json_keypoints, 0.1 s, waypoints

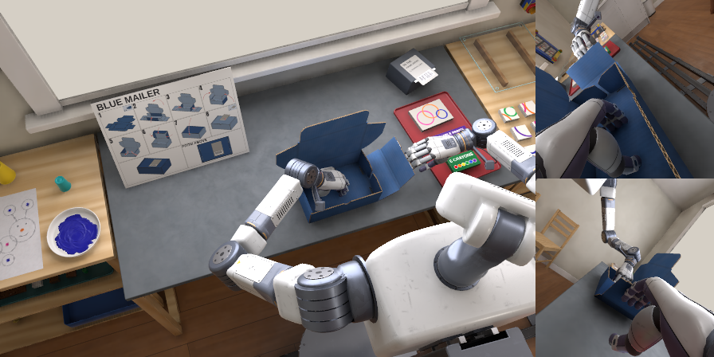R 465 -246 65, -2 62 -78, -3 78 62, 57, tips 15 11 124, 21 83 125, 4 83 125, -12 84 122, -27 86 109. L 458 35 17, 0 0 -100, -9 100 0, 57, tips 16 -10 125, 21 -83 125, 4 -82 125, -12 -83 121, -26 -82 111. Base. Camera -97 369 1349, 44 -11 -89, -24 -97 0
{"right": {"points": [468.4, -320.5, 159.0, 466.6, -276.3, 41.1, 464.3, -216.1, 88.7], "thumb": [14.7, 11.1, 124.4], "index": [20.7, 82.6, 125.2], "middle": [4.1, 83.2, 125.2], "ring": [-12.4, 83.8, 121.7], "little": [-27.4, 85.5, 108.9]}, "left": {"points": [457.5, 35.3, 137.3, 454.5, 73.4, 17.1, 461.7, -3.4, 17.4], "thumb": [16.1, -10.2, 124.6], "index": [20.6, -82.6, 125.4], "middle": [4.4, -82.1, 125.1], "ring": [-12.4, -83.3, 121.5], "little": [-26.4, -82.3, 111.0]}, "base": [0.0, 0.0, 0.000]}

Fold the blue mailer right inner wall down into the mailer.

{"right": {"points": [466.8, -283.3, 167.8, 465.1, -236.5, 50.9, 462.5, -177.9, 99.1], "thumb": [15.0, 11.5, 124.4], "index": [20.7, 82.3, 125.3], "middle": [4.0, 83.0, 125.2], "ring": [-12.4, 83.6, 121.7], "little": [-27.6, 85.0, 109.3]}, "left": {"points": [457.8, 37.3, 126.6, 454.2, 75.4, 6.5, 461.2, -1.3, 6.7], "thumb": [15.3, -10.9, 124.8], "index": [20.6, -83.1, 125.4], "middle": [4.3, -83.2, 125.7], "ring": [-12.4, -83.2, 121.5], "little": [-27.1, -86.4, 109.4]}, "base": [0.0, 0.2, 0.001]}
